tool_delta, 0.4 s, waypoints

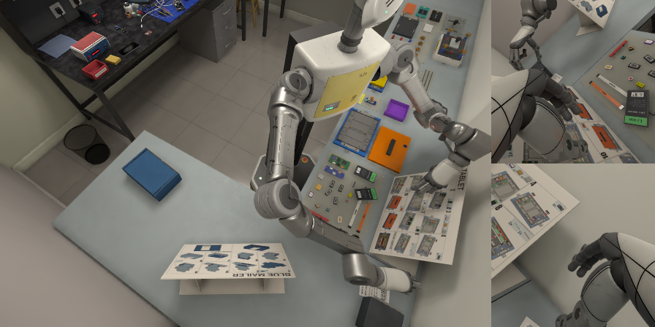R 524 934 47, 43 90 -12, 88 -44 -17, 67, tips 12 9 133, 26 92 136, 7 92 135, -11 43 72. L 702 889 396, 0 100 2, 69 -2 72, 38, tips 14 -24 134, 26 -77 136, 7 -77 135, -11 -43 72. Base. Camera 1092, 0 87 49, 100 0 0

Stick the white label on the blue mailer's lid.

R491485532550500516499t500500500i500500500r500500499 L500500500500500500501t500500500i500500500m500500500r500500500 B500500500
